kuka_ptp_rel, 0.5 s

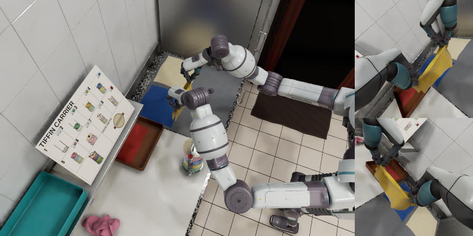R joints 94 13 -24 80 35 -96 4, 920 -90 343, 8 0 -100, 91 40 8, 0, tips 20 48 154, 32 61 154, 5 61 155. L joints 104 27 -49 81 56 -82 16, 916 88 341, 9 0 -100, -91 41 -9, 0, tips 21 -45 154, 31 -62 155, 7 -62 153. Torso joints 445. Base. Camera 610 804 1519, 20 -47 -86, -92 -39 0

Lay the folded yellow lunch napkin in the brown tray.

SET_base({forward 17.6, left 81.8, turn_left 0.21})
